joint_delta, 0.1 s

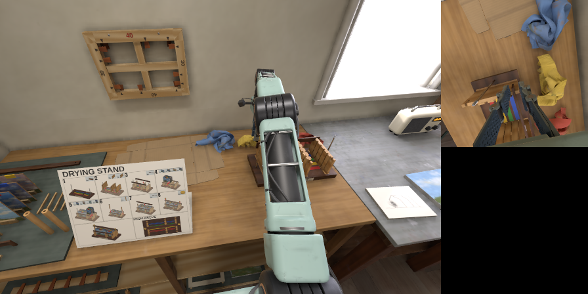R joints 9 64 -13 40 12 76 73, 699 -155 174, 0 0 -100, 100 -1 0, 24. Torso joints 452. Base. Camera 3 122 746, 74 -11 -67, -15 -99 0

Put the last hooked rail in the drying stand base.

B500532500
